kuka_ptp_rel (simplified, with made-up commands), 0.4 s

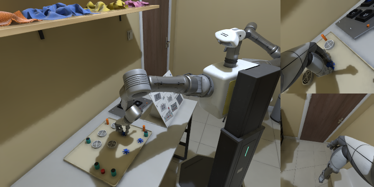R joints -14 85 51 127 91 -91 31, 427 -522 362, 0 0 -100, 100 0 0, 104, tips 9 -10 133, 25 112 135, 7 113 135, -11 113 131. L joints 63 120 -109 126 -154 32 -82, 312 585 25, 0 0 -100, -84 -54 0, 19, tips 15 -32 135, 26 -68 136, 7 -66 135, -11 -43 71. Torso joints 660. Base. Camera -539 856 819, 78 -38 -49, -46 -89 -5

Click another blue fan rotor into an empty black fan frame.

R: PTP_REL {A1 -0.12, A2 -0.28, A3 -0.05, A4 0.19, A5 -0.21, A6 0.06, A7 -0.05}
L: PTP_REL {A1 3.20, A2 1.75, A3 -1.03, A4 -0.35, A5 5.02, A6 -0.50, A7 -5.91}
L: GRIP(3.6)
L: SET_thumb({thumb_x 0.5, thumb_y -4.5, thumb_z -1.5})
L: SET_index({index_x -0.5, index_y 1.2, index_z -1.0})
L: SET_middle({middle_x 0.0, middle_y 1.9, middle_z -0.6})
L: SET_ring({ring_x 0.0, ring_y 0.0, ring_z -3.7})
SET_torso({t1 2.0})
